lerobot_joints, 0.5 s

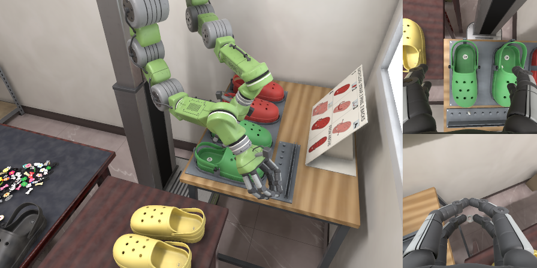R joints 33 -16 48 79 32 -78 101, 562 -463 221, 67 -24 -70, -36 -93 -3, 0, tips 19 -8 146, 18 5 146, -18 13 146, -18 -14 147. L joints -49 25 52 16 69 -140 15, 352 -209 201, -37 4 -93, 1 100 4, 126, tips 18 84 141, 18 -83 141, -18 -84 141, -18 84 141. Torso joints 789. Base. Camera 571 -1011 898, -28 70 -66, 94 34 -3
{"right_j1.pos": 33.0, "right_j2.pos": -16.1, "right_j3.pos": 48.1, "right_j4.pos": 78.8, "right_j5.pos": 32.3, "right_j6.pos": -78.0, "right_j7.pos": 100.8, "right_grip.pos": 0, "right_thumb_x.pos": 18.6, "right_thumb_y.pos": -7.6, "right_thumb_z.pos": 145.8, "right_index_x.pos": 18.4, "right_index_y.pos": 5.5, "right_index_z.pos": 145.8, "right_middle_x.pos": -18.4, "right_middle_y.pos": 12.9, "right_middle_z.pos": 146.3, "right_ring_x.pos": -18.4, "right_ring_y.pos": -14.3, "right_ring_z.pos": 146.8, "left_j1.pos": -48.7, "left_j2.pos": 25.3, "left_j3.pos": 51.8, "left_j4.pos": 16.2, "left_j5.pos": 69.3, "left_j6.pos": -139.6, "left_j7.pos": 15.4, "left_grip.pos": 100, "left_thumb_x.pos": 18.4, "left_thumb_y.pos": 84.0, "left_thumb_z.pos": 140.6, "left_index_x.pos": 18.4, "left_index_y.pos": -83.5, "left_index_z.pos": 141.1, "left_middle_x.pos": -18.4, "left_middle_y.pos": -84.2, "left_middle_z.pos": 140.7, "left_ring_x.pos": -18.4, "left_ring_y.pos": 83.8, "left_ring_z.pos": 140.5, "t1.pos": 788.8, "forward.pos": 0.0, "left.pos": 0.0, "turn_left.pos": 0.0}

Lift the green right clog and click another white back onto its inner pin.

{"right_j1.pos": 32.9, "right_j2.pos": -16.2, "right_j3.pos": 48.0, "right_j4.pos": 78.8, "right_j5.pos": 32.2, "right_j6.pos": -77.9, "right_j7.pos": 100.9, "right_grip.pos": 0, "right_thumb_x.pos": 18.6, "right_thumb_y.pos": -5.4, "right_thumb_z.pos": 144.9, "right_index_x.pos": 18.4, "right_index_y.pos": 2.5, "right_index_z.pos": 144.7, "right_middle_x.pos": -18.4, "right_middle_y.pos": 7.3, "right_middle_z.pos": 144.3, "right_ring_x.pos": -18.4, "right_ring_y.pos": -8.2, "right_ring_z.pos": 144.7, "left_j1.pos": -49.6, "left_j2.pos": 26.0, "left_j3.pos": 49.7, "left_j4.pos": 18.5, "left_j5.pos": 66.9, "left_j6.pos": -136.1, "left_j7.pos": 13.8, "left_grip.pos": 100, "left_thumb_x.pos": 18.4, "left_thumb_y.pos": 83.9, "left_thumb_z.pos": 140.7, "left_index_x.pos": 18.4, "left_index_y.pos": -83.5, "left_index_z.pos": 141.1, "left_middle_x.pos": -18.4, "left_middle_y.pos": -83.8, "left_middle_z.pos": 141.1, "left_ring_x.pos": -18.4, "left_ring_y.pos": 83.7, "left_ring_z.pos": 140.5, "t1.pos": 788.9, "forward.pos": -0.1, "left.pos": 0.0, "turn_left.pos": 0.0}
